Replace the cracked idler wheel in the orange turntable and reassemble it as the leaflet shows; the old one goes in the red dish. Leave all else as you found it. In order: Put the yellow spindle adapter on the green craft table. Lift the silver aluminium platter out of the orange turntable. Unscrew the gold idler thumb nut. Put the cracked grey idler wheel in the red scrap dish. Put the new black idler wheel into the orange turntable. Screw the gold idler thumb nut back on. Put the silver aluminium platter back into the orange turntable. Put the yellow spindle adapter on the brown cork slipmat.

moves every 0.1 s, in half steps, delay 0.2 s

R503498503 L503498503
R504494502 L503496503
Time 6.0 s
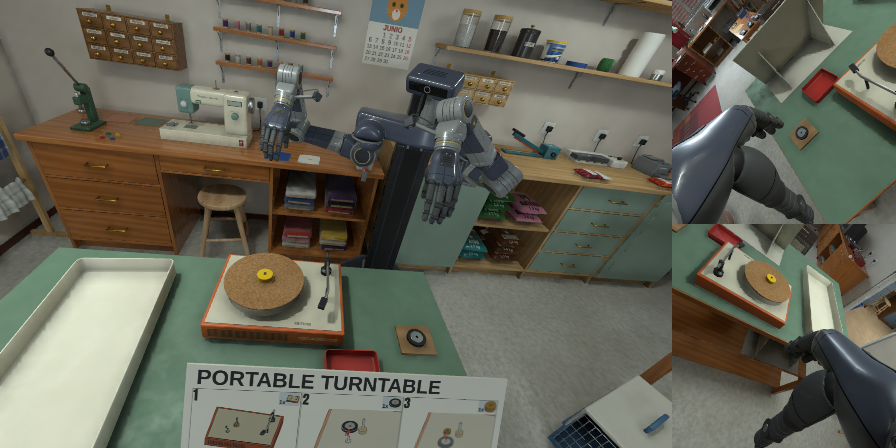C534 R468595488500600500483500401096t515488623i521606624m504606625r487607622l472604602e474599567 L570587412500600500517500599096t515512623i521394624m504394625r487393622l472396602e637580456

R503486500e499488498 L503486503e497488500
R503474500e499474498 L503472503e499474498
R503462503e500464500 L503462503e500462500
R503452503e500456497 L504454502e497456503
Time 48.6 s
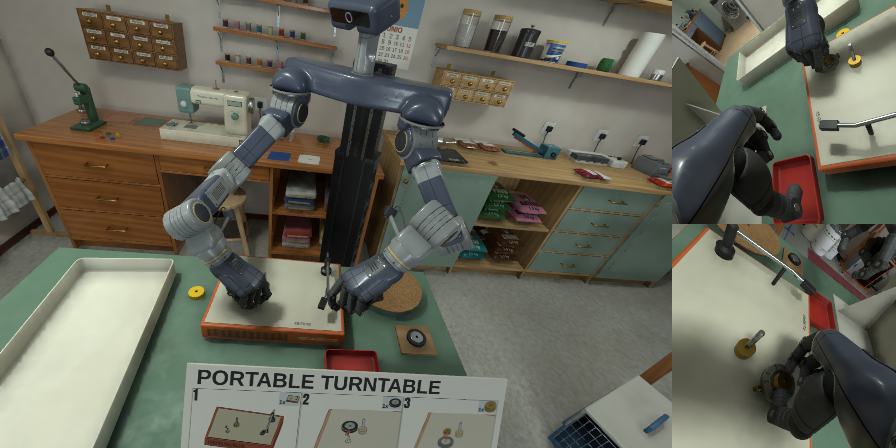C534 R468643370500600500595500469012t518528607i518565608m507544565r490540558l478540553e437604453 L527620355499600500594501534039t515490615i515416616m506457574r490460566l479461560e594608413

R498498504499604498500m500500502r500500502l501500502
R500498506499606498500i500501500m500499503
R501498504499606498500m500499506r500500503l500500502
R503498503499606498500m500500506r500500504l500500502
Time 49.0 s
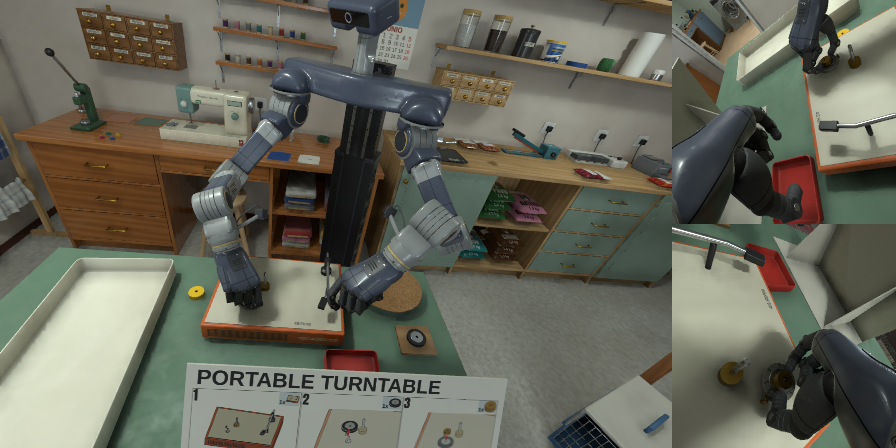C534 R468643371499600500549501413014t518526607i518567607m507544566r490540559l479539554e435616464 L526620356499600500594501534039t515490615i515416616m506457574r490460566l479461560e594608413

R501498504500608500500m500500505r500500504
R501498504500610500500i499500500m500501503l500500502
R501500504501612502500r500500502l500500502e555480447
R501500504501608502500t499500500m500500501r500500502
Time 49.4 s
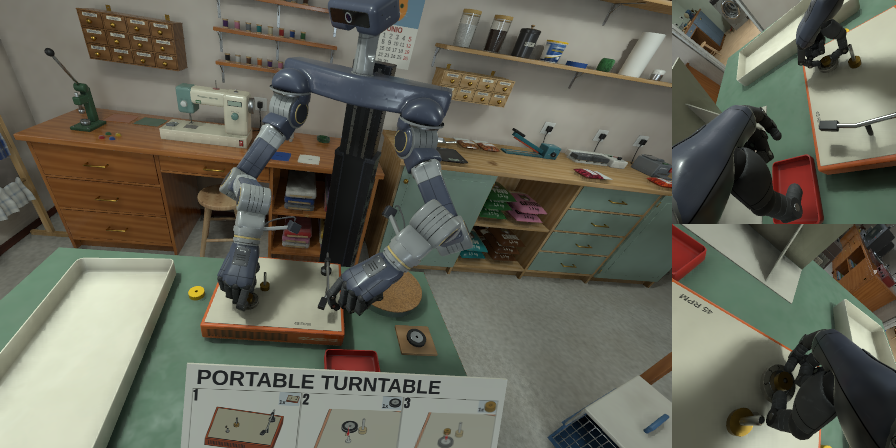C534 R468642371501600500472500404014t518526607i518567608m507543573r490540563l479539556e444619462 L527620355499600500594501534039t515490615i515416616m506457574r490460566l479461560e594608413

R501498504501602502500t499502500i500498500l501500503
R501498504501578502500t500505500i501495500
R503498503501550502500
R501498504501524502500t500500499i500495500
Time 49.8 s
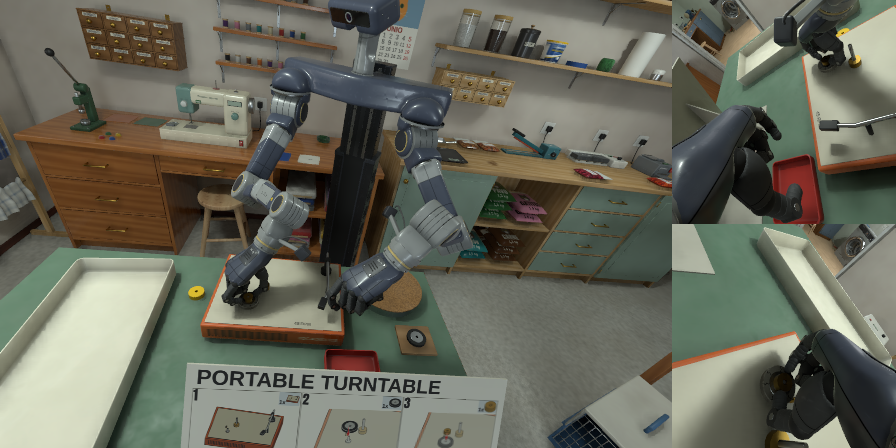C534 R468642372500600499413500451013t517527607i517567608m507543574r490540566l479539559e456613451 L527620355499600500594501534039t515490615i515416616m506457574r490460566l479461560e594608413

R498498504501508502500i500499499
Rt501503498i501495498m500500499r500500499l500500499
Rt501508497i502492496m500500497r500500497l500500497
Rt501506498i501495498
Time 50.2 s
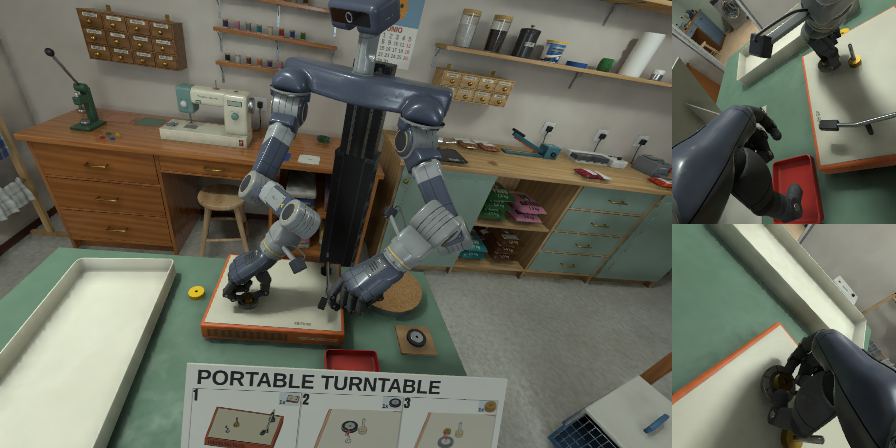C534 R468642372499600500406499465010t517528606i518563608m507543574r490540566l479539560e459612449 L527620355499600500594501534039t515490615i515416616m506457574r490460566l479461560e594608413

R500498503500490500500m500500497r500500497
R500498503500476500500m500500497r500500497l501500498
R498498501499450498500t500504499m500500497l501501498
R497500500502422499500i501494498m500500497r500500497l501501498e443526542
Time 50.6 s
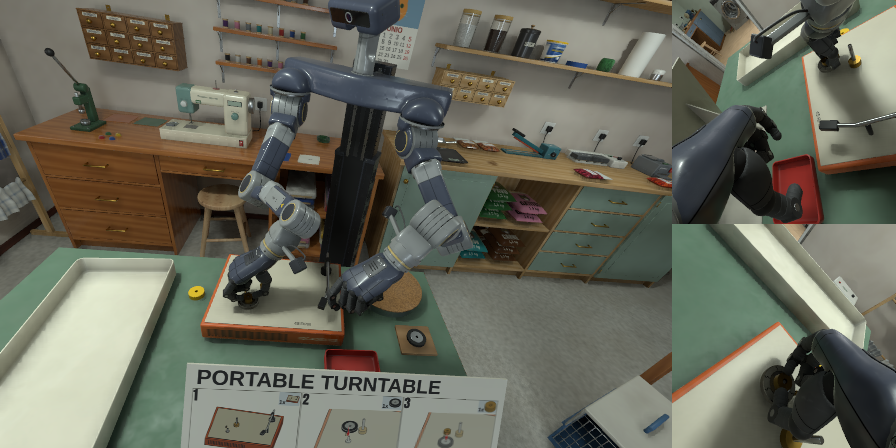C534 R468642372499600500408499460008t518530606i518562608m507543570r491540562l479539557e457613450 L527620355499600500594501534039t515490615i515416616m506457574r490460566l479461560e594608413

R497500500500404500500t500504498m500500497r500500497l500500498
R497500500500394500500t500505498i501493497m500500497l500500498
R498500501500390500500t500506497i501492496m500500497r499501498l500500498e443510547
R500500500500390500500t500507497i502491496r499501498l500501498
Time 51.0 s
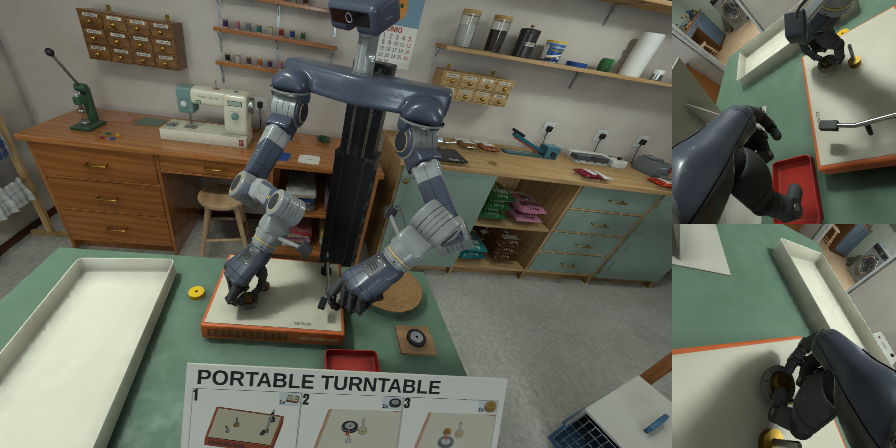C534 R468642371500600500447500415008t518530606i518562608m507543567r491540559l479540554e445619461 L527620356499600500594501534039t515490615i515416616m506457574r490460566l479461560e594608413

R500500500500390500500t500509496i502490495m500501498
R500500500500392500500t500510496i502489495r500501499
R500500500502394499500i502489494l500501499 L500498503
R500502500502396499500m500501499r500502499
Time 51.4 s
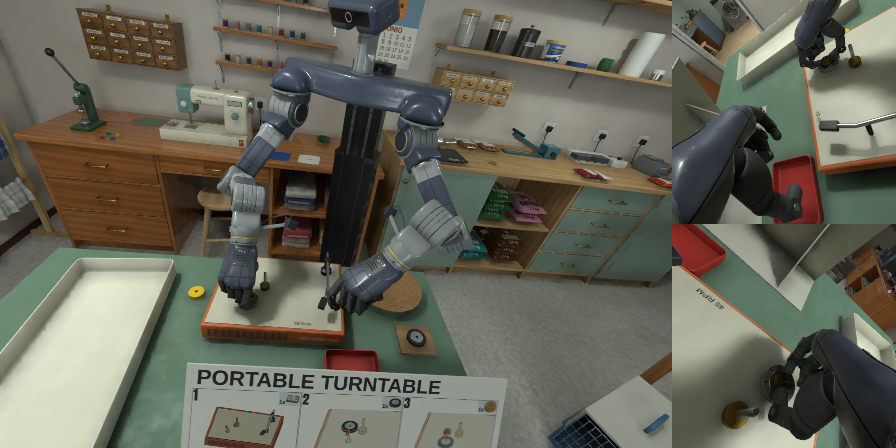C534 R468642371499600500526500404008t518531606i518562608m507544564r490540557l479541552e435616464 L527620355499600500594501534039t515490615i515416616m506457574r490460566l479461560e594608413

R501502502502398499500
R501502502502400499500
R501500502502416499500t500505498i500494498
R501500504502444499500t501500500i499500500r500499500
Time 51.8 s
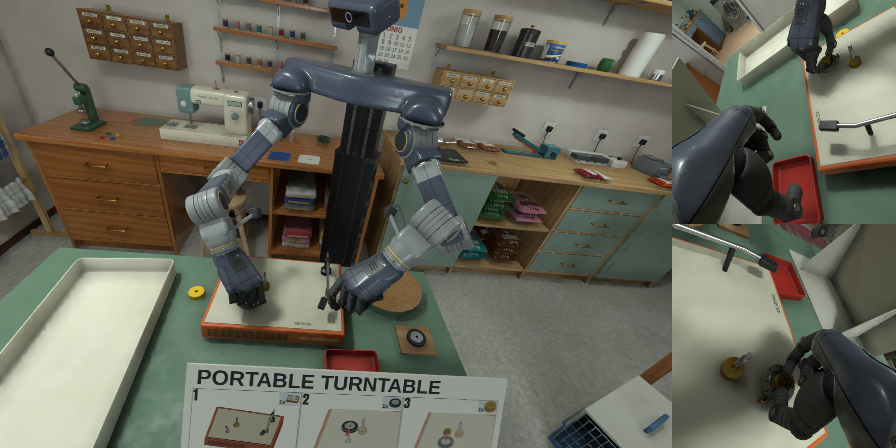C534 R468642370499600500586501449008t517531606i519562608m507545563r490542556l478542551e435604453 L527620356499600500594501534039t515490615i515416616m506457574r490460566l479461560e594608413

R500500503502478499500t500498500i500501500m500499501
R498500504502510499500t499497500i500503500
R498500504500542500500t499496500i500503500
R497500505500572500500e471552555
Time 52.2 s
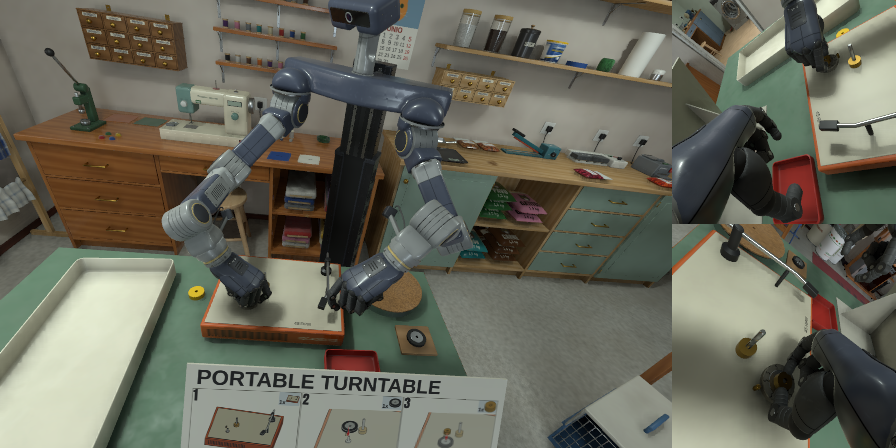C534 R468642370500600500598500479010t518529607i518564608m507545563r490541556l478542551e438599449 L527620355499600500594501534039t515490615i515416616m506457574r490460566l479461560e594608413

R498498504500592500500t500499500i500502500r500500501l500500501
R500498506499598498500m500499505r500500503l500500503
R501498504499600498500i499500500m500500506r500499503l501498505
R501498504499600498500i499500500m500500506r500499506l500499503
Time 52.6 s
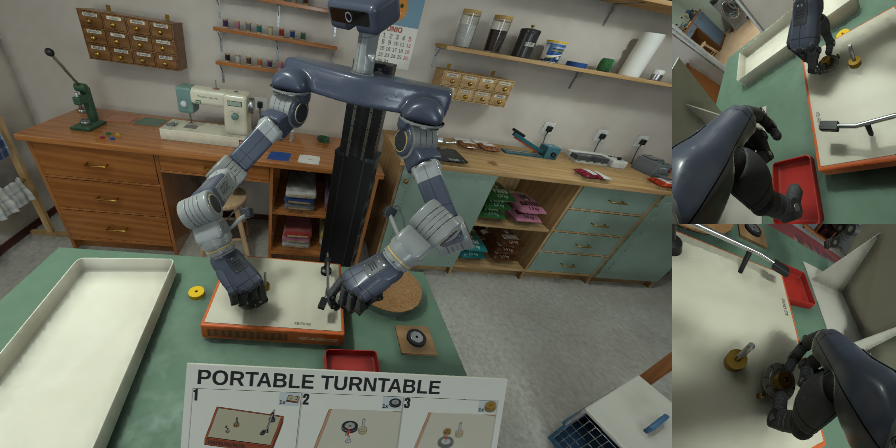C534 R468642371499600500572501430014t517526607i518567608m507544564r490541557l478542552e433611461 L526620356499600500594501534039t515490615i515416616m506457574r490460566l479461560e594608413

R500498503500602500500m500500506l501497504
R501500504500606500500
R501498504500608500500m500500504r500500502l501499503e542504472
R501498504500610500500r500500502l500500502
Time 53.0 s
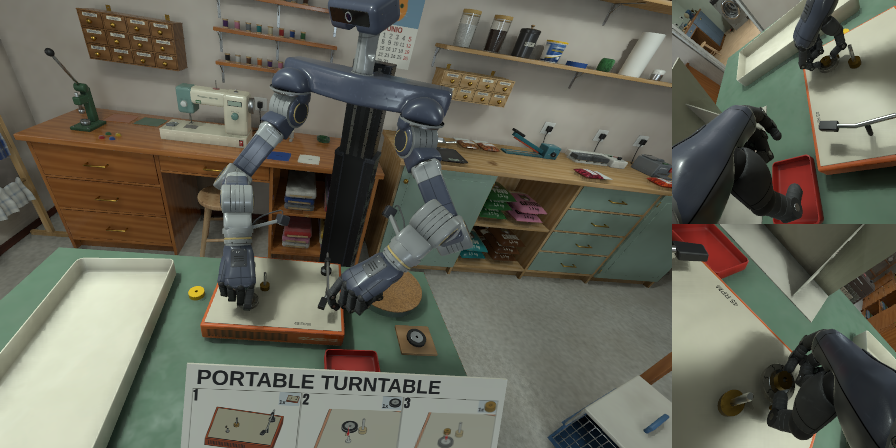C534 R467642371500600500504500400014t517527607i517567608m507543572r490540563l479539557e439618465 L526620355499600500594501534039t515490615i515416616m506457574r490460566l479461560e594608413

R500498503501610502500r500500502
R503500503501606502500r500500502l500500501
R504498505501596502500t501505500i501495500e562462440
R502498506501568502500
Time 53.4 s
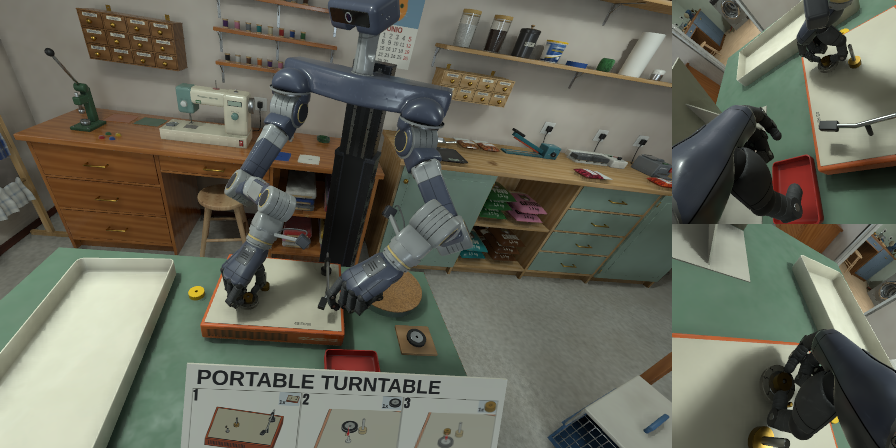C534 R468642371501600499430500428014t517527607i517567608m507544574r490540565l479539559e451615455 L527620355499600500594501534039t515490615i515416616m506457574r490460566l479461560e594608413

R500498506501536502500t500505500i500495500
R498498504501502502500t500499499i500499499
R497498503501472502500t500503498i500496498m500500499r500500499l500500499
R497500503502440499500t501507496i502492495m500500497r500500497l501500497
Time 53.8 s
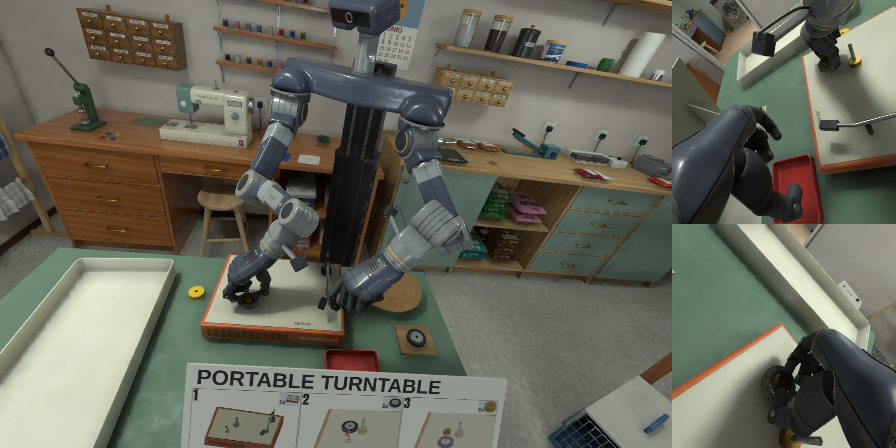C534 R468642372500600499407499463009t517530607i518563608m507544574r490540566l479539559e456612449 L527620355499600500594501534039t515490615i515416616m506457574r490460566l479461560e594608413

R498500501502412499500t501511495i502490495
R498498501500398500500t500508496i501492496m500500497r500500497e435524554
R498498501500392500500t500509497i501491496m500500497r500500497l501500497
R498500501500390500500t500509496m500500497
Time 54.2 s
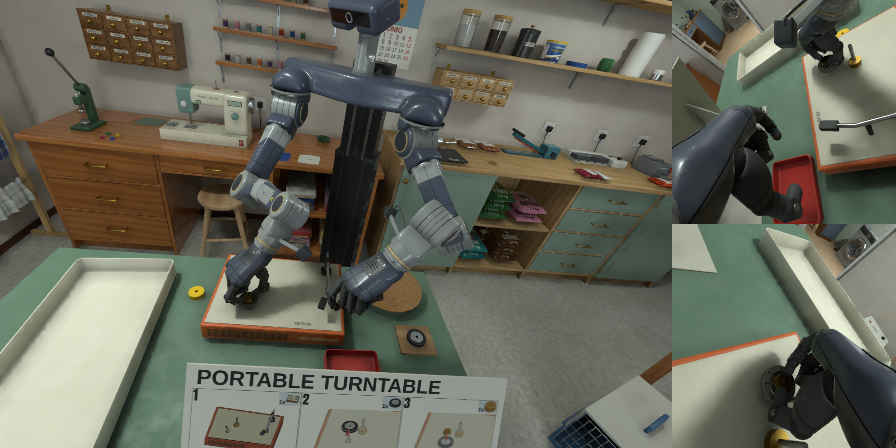C534 R468642372500600500437500422008t518530606i518562607m507544572r491540563l479539557e446617459 L527620355499600500594501534039t515490615i515416616m506457574r490460566l479461560e594608413

R500500500500390500500t500510496i502489495m500500497r500500497
R500500500500394500500i502488495m500500497r499500497l500500498
R500500500500398497500
R500500500502400499500m500500497r500501498l500501498
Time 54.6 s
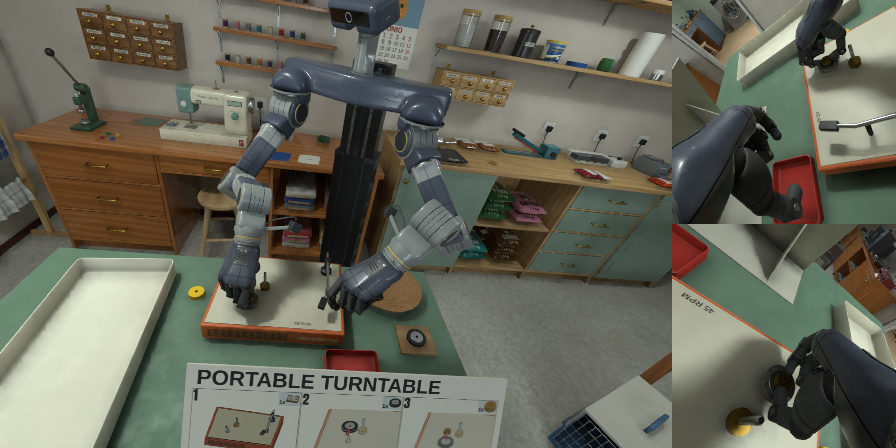C534 R468642371499600500514501401008t518531606i518563608m507544568r491540560l480539554e436616465 L527620356499600500594501534039t515490615i515416616m506457574r490460566l479461560e594608413

R501502502500400500500
R501502502502400499500m500500497r500501498l500501499
R501502502502402499500t500509496i502490495m500501498
R500500503502422499500t500504498i501495498m500501500r499500500
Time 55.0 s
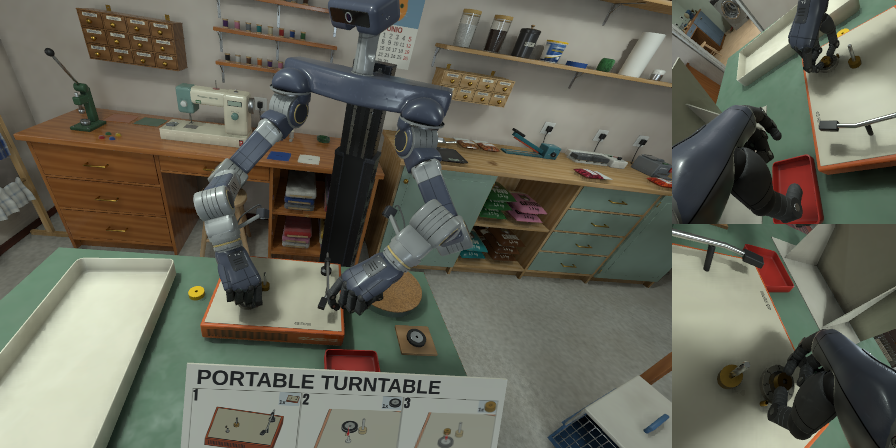C534 R468642371499600499578500437008t519531606i518562608m507544565r491540558l479540552e434607457 L527620356499600500594501534039t515490615i515416616m506457574r490460566l479461560e594608413

R500500503502450499500t500499500i500501500m500500502r500500501
R500500503502476499500t500498500i500502500
R501500504500492500500t499496501i499503500
Rt499496501i499503500
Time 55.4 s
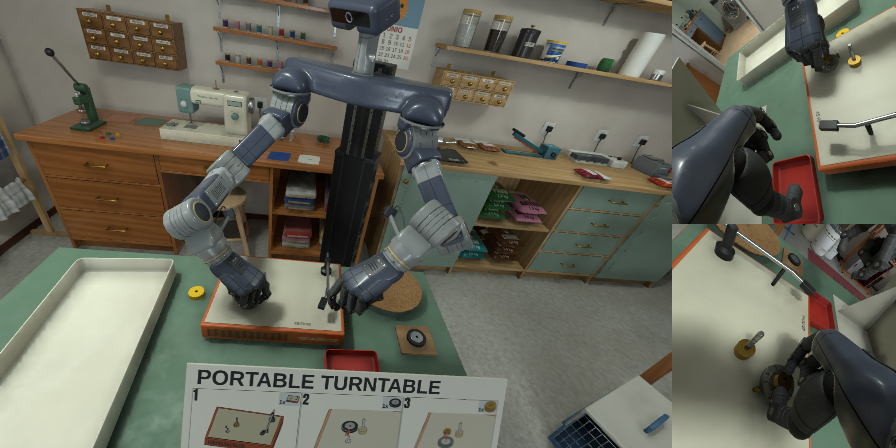C534 R468642370500600499598500482009t519530606i518563608m507544565r490540558l479540552e439598447 L527620355499600500594501534039t515490615i515416616m506457574r490460566l479461560e594608413

Rt499497500
Rt499500500m500499504r500500503l500499504
Ri500501500m500500506r500500504l500499503
Rt499501500m500500506l500501504
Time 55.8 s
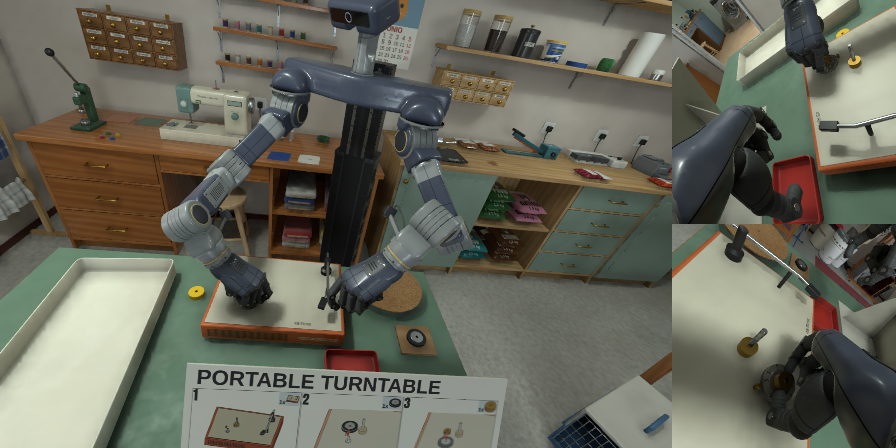C534 R468642370500600499599500483014t518526607i517567608m507544566r490541558l479540552e439598447 L526620355499600500594501534039t515490615i515416616m506457574r490460566l479461560e594608413

Rm500500505r500500502l500500504
Rr500500502
Rl501499503
Rr500500502l500500501
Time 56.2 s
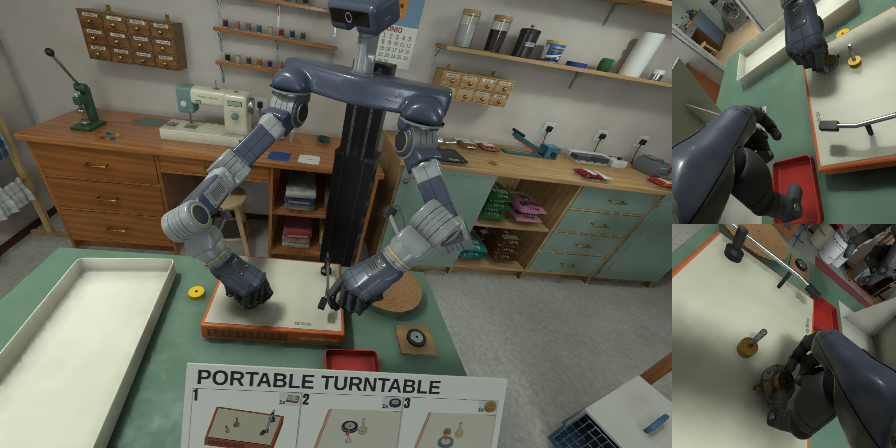C534 R469642370500600499599500483013t517527607i517567608m507543573r490540562l478540557e439598447 L527620355499600500594501534039t515490615i515416616m506457574r490460566l479461560e594608413

Rr500500502l500500501
R501498504500504500500l500500501
R501498504500516500500r500500502e487506509
R498500504500536500500
R495500504500564500500
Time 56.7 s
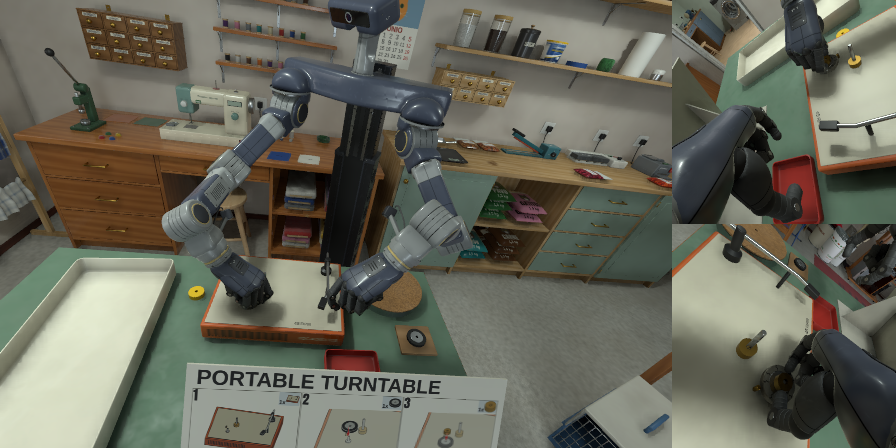C534 R469642370500600500598500478013t517527607i517567608m507543574r490540565l479539560e437598449 L527620355499600500594501534039t515490615i515416616m506457574r490460566l479461560e594608413

R495500504500588500500
R500498506499598498500e496566559
R501498504499604498500
R500498503499606498500e525548531
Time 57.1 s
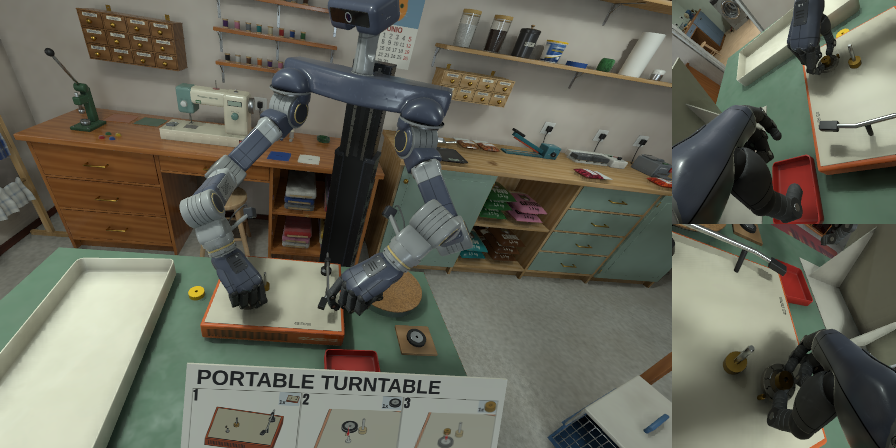C534 R468643371499600500569501427013t517527607i517567608m507543574r491540566l479539560e433611461 L526620356499600500594501534039t515490615i515416616m506457574r490460566l479461560e594608413

R500498503500606500500
R501498504500608500500
R501500504500610500500
R501500504498610501500
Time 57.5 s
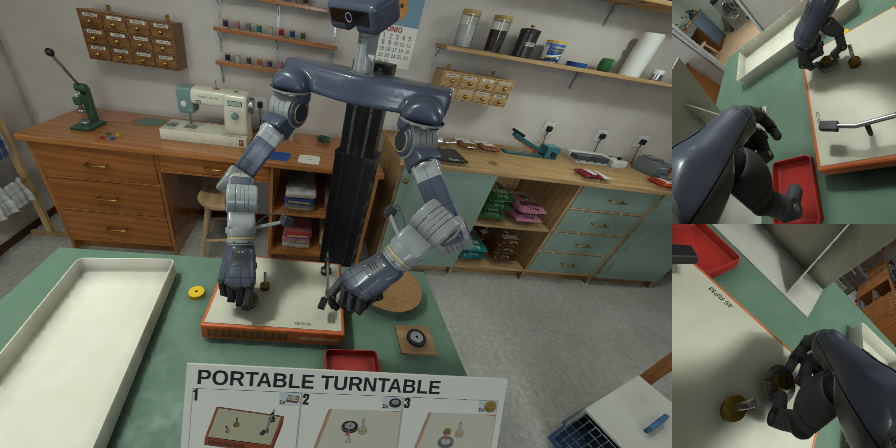C534 R468642371500600500496500400013t517527607i517567608m507543574r491540566l479539560e440619465 L527620355499600500594501534039t515490615i515416616m506457574r490460566l479461560e594608413

R501500504501610502500e556480446
R501498504501606502500
R501498504501596502500t500504500i500495500
R501498504501570502500t500505500
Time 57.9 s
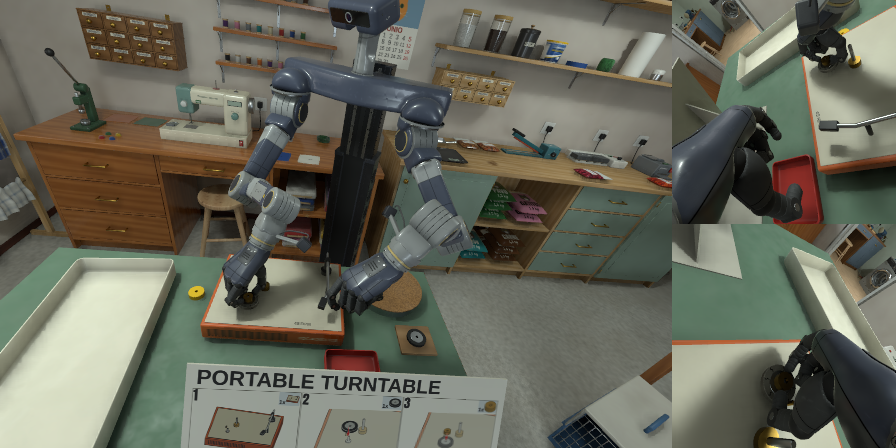C534 R468642372501600499425500434013t517527607i517567608m507543574r491540566l479539560e451616455 L527620355499600500594501534039t515490615i515416616m506457574r490460566l479461560e594608413

R501498504501540502500i501495500
R500498503501506502500t500498499i500497499
R498498504501476502500t501502498i501496498r500500499l500500499
R497500503502442499500t501506496i501492495m500500497r500500497l500500497e455520531
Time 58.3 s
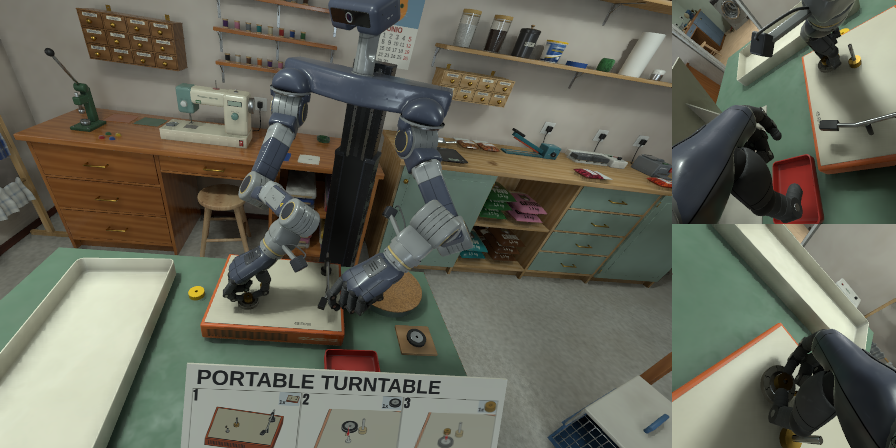C534 R468642372499600500408499462009t517530607i518564609m507543574r491540566l479539560e458613450 L527620355499600500594501534039t515490615i515416616m506457574r490460566l479461560e594608413

R498500501502414499500t501511496i502490495l501500497
R498498501500398500500t501509496m500500497r500500497
R498498501500392500500t501511496i502489495m500500497r499500497l501501497
R500500500500390500500m500500497e445508543
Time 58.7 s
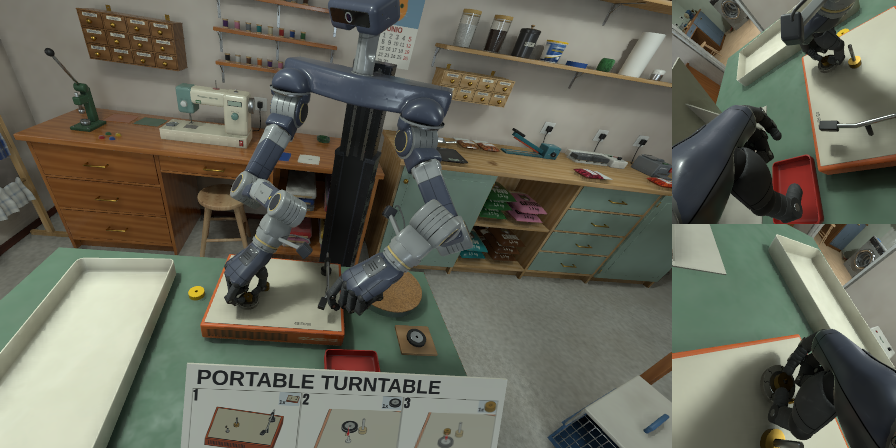C534 R468642371500600500444500417008t518530606i518562608m507543571r491540563l479539557e447618459 L527620355499600500594501534039t515490615i515416616m506457574r490460566l479461560e594608413

R500500500500390500500m500500497r500500497
R501500502500392500500m500500497r500501497l500500498
R501500502500394500500
R501500502502394499500m500500497r500501497l500500498
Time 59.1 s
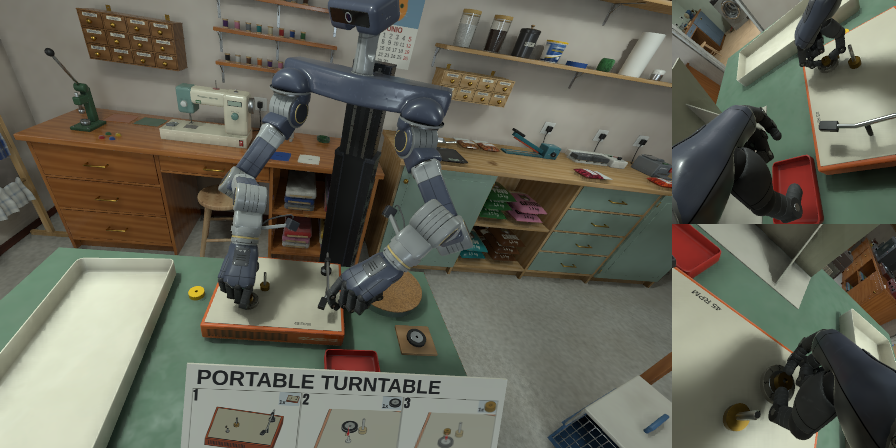C534 R468642371499600500522501402007t517531606i518563608m507543567r490540560l479540554e437617465 L526620355499600500594501534039t515490615i515416616m506457574r490460566l479461560e594608413

R501502502502394499500
R501502502502396499500
R503502503502402499500t501509496i502490495m500501499r500501499l500501499
R503500503500426497500t500504498i501496498
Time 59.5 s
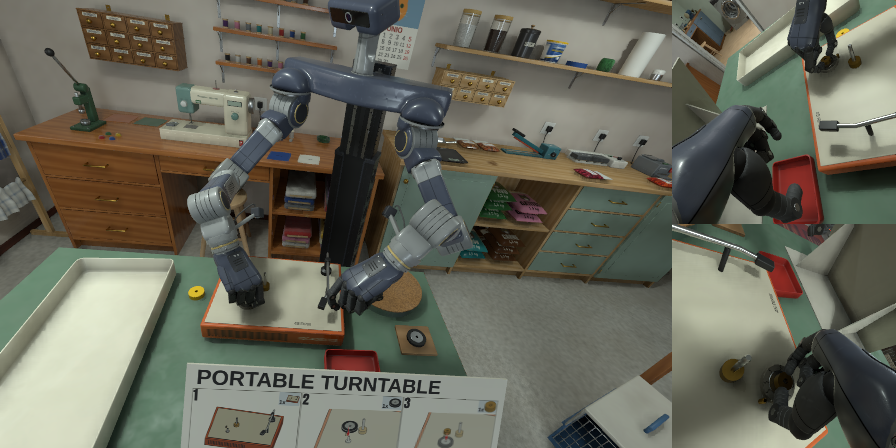C534 R468642371499600500585501447007t518531606i518563608m507543564r490541557l479540552e435607456 L527620356499600500594501534039t515490615i515416616m506457574r490460566l479461560e594608413

R503500503500454497500t500499500i500501500m500500501r500500501l500500501
R501500504500488500500t500498500i500502500r500499501l500499501
R501498504500518500500t500496501i500503500
R498500504500552500500e476536537
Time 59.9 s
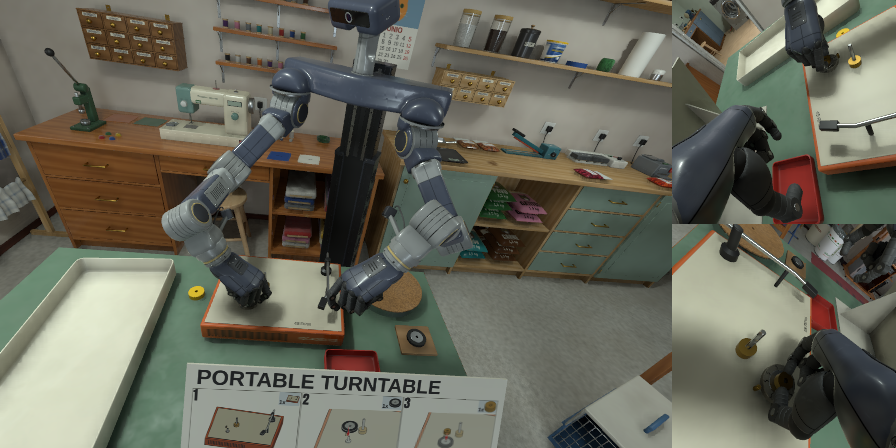C534 R468642370500600499598500480009t518530606i518564608m507544565r490541558l478540553e439599448 L526620355499600500594501534039t515490615i515416616m506457574r490460566l479461560e594608413

R497500503500580500500t499497500i499502500
R498498504500596500500t499499500m500500503r500500502l501500502
R500498506499604498500m500500506l500500503
R501498504499604498500m500500506r499501504l500499503
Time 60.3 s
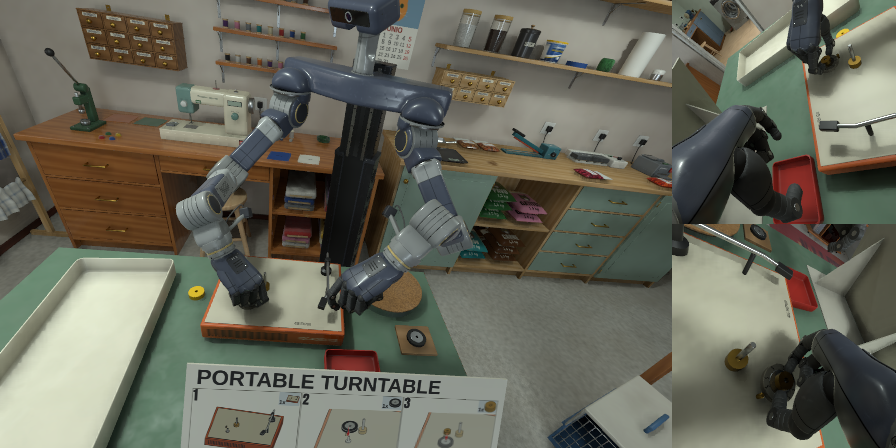C534 R468642371499600500574501433014t517526607i517566608m507543566r490541558l478540553e434610459 L526620356499600500594501534039t515490615i515416616m506457574r490460566l479461560e594608413

R500498503499602498500m499500506r500500504l500500502
R500498503500602500500r500500504l500500502
R501498504500606500500r500500502l501500502e538510483
R501498504500610500500r500500502
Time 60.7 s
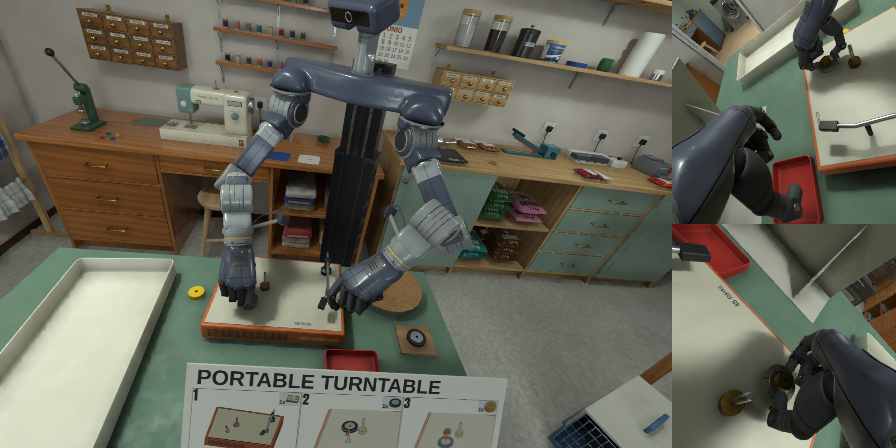C534 R468642371500600500506500400014t517526607i517567608m506543573r490541563l478540556e438618465 L527620356499600500594501534039t515490615i515416616m506457574r490460566l479461560e594608413

R501500504500612500500r500500502l500500502
R501500504501610502500l500500502e561474439
R501498504501604502500r500499501
R501498504501584502500t501505500i501495500r500499501
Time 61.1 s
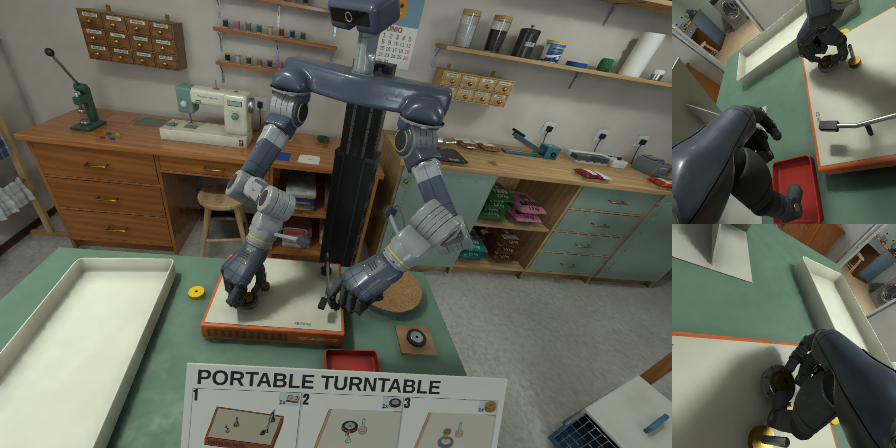C534 R468642372501600499431500427014t517526607i517567608m506543574r490541565l478539559e449616457 L527620355499600500594501534039t515490615i515416616m506457574r490460566l479461560e594608413

R501498504501554502500
R501498504501528502500i501495500
R501498504501512502500t500499499i500499499
Rt500503498i500496498m500500499r500500499l501500499
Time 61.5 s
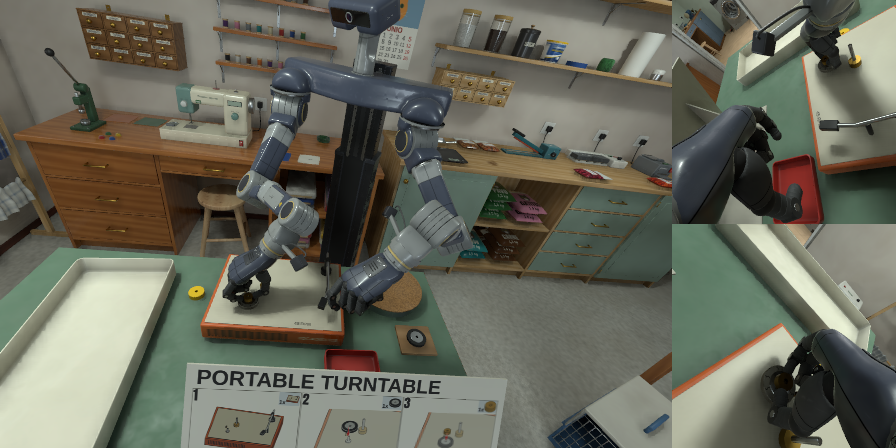C534 R468642372500600499407499464009t518530607i518564608m506543574r490540566l478539560e458612449 L527620355499600500594501534039t515490615i515416616m506457574r490460566l479461560e594608413

R500498503t500507496i501492495m500500497r500500497l501500497
Rt501510496i502489495
R500498503500492500500m501500497r500500497
R500498503500478500500t501510496i502489495m501500497r500500497l500500498
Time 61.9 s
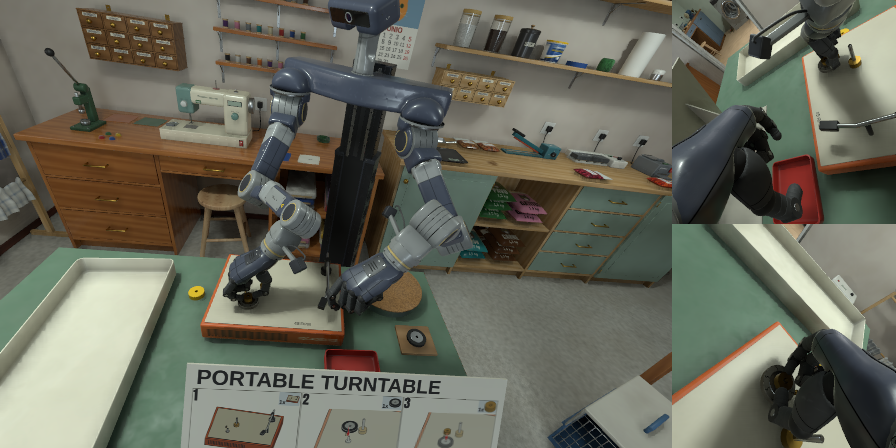C534 R468642372499600500406499466008t517531606i518563607m506543571r490540564l479539557e458611449 L527620355499600500594501534039t515490615i515416616m506457574r490460566l479461560e594608413

R498498501500456500500m500500497l500500498
R498498501500428500500m500500497r500500497l500500498e446524539
R497500500500406500500m500500497r500500497l501501498
R497500500502394499500
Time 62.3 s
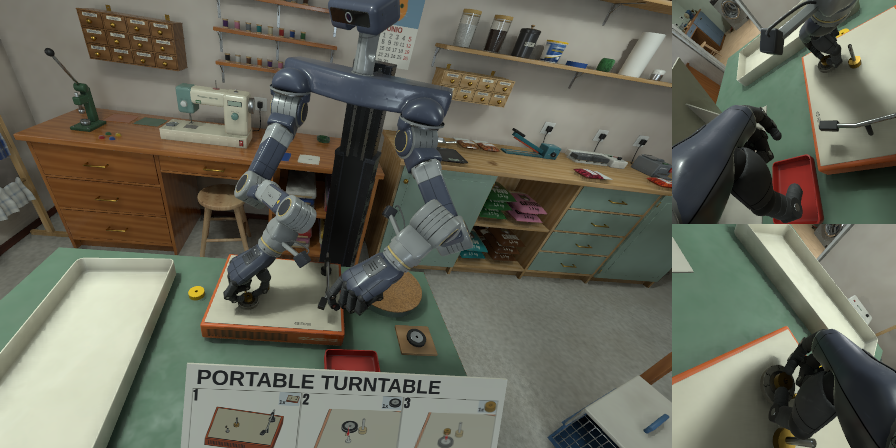C534 R468642372499600500422499437007t517531606i518563608m506543568r491540561l479540555e451615454 L527620355499600500594501534039t515490615i515416616m506457574r490460566l479461560e594608413

R498500501500390500500m500500497r500501497l500501498
R500500500500390500500e447500536
R500500500500392500500
R501500502500392500500m500501499r499501499l500501498
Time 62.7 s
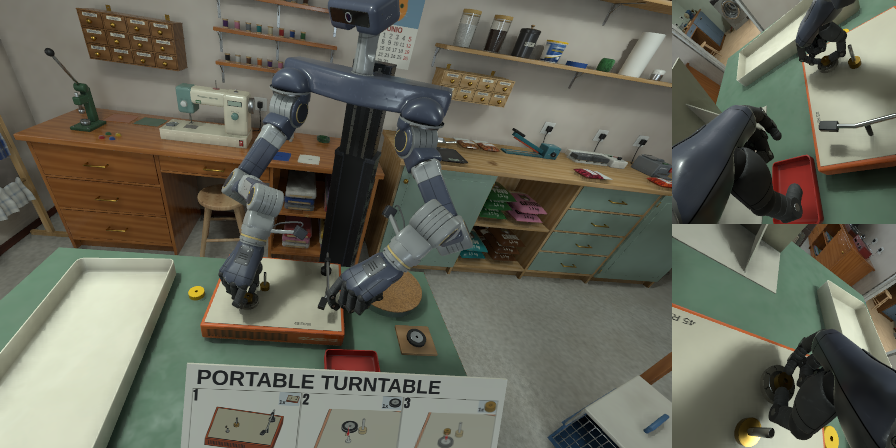C534 R468642371500600500492500400007t517531606i518563608m507543564r491540558l479541553e439618464 L526620355499600500594501534039t515490615i515416616m506457574r490460566l479461560e594608413

R501500502500394500500
R501500502500396500500
R501500502500396500500m500501499r500502499
R501502502501398502500
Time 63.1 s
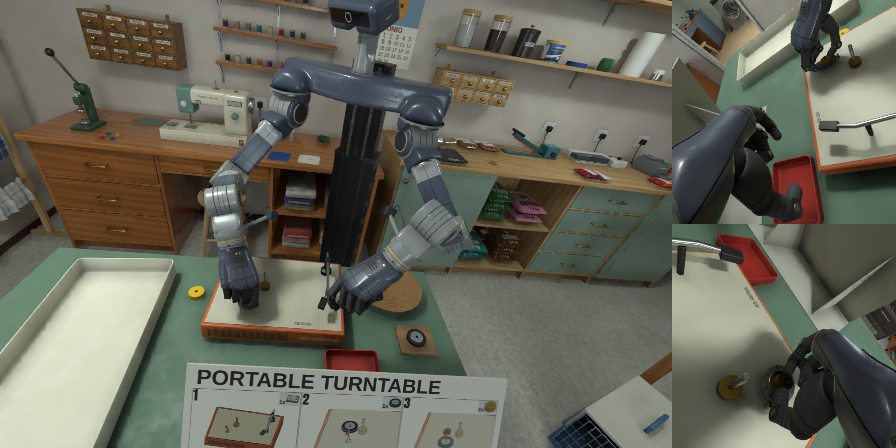C534 R468642371499600500565500424008t517531606i518563608m507544563r490541557l478542551e433611461 L526620355499600500594501534039t515490615i515416616m506457574r490460566l479461560e594608413

R503500503500412500500t500506497i501493497r500501500
R503500503502440499500t500501500i500499500m500499501r500499501
R503500503500470500500t500499500i500501500m500499501
R501498504500502500500t500497500i500503500r500499500
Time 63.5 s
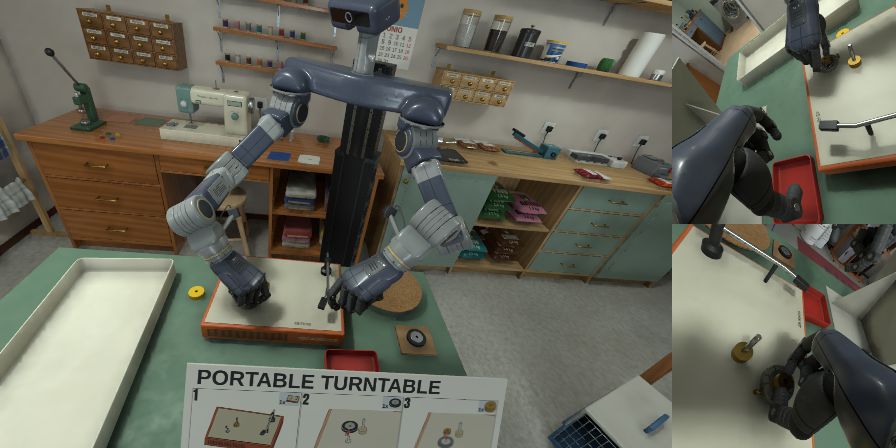C534 R468642370500600500597500477008t518531606i518563608m507545563r490542556l478542551e438599449 L527620355499600500594501534039t515490615i515416616m506457574r490460566l479461560e594608413

R500500503500534500500t499496501i499503500
R498500504500568500500t499497500
R497500505500590500500i500502500r500500501l500500501e470556563
R498498504500600500500t500500499m500499505r500499502l500499503e489558560
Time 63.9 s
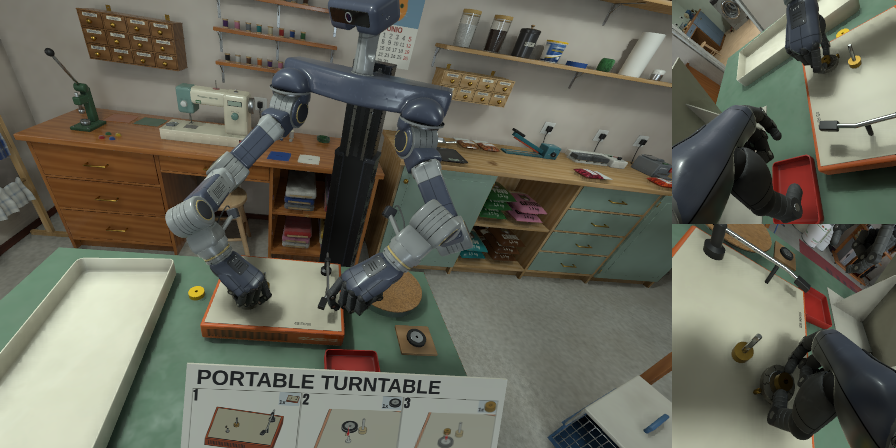C534 R468642371500600500590500456013t517527607i517566608m507544563r490541556l478542551e435605454 L527620355499600500594501534039t515490615i515416616m506457574r490460566l479461560e594608413

R500498503499604498500m500499507r500499506e517560546
R500498503497606500500m500500508r500499505l501498506
R498498504498606501500m500501506l500499504
R501498504500608500500r500500502l500500503
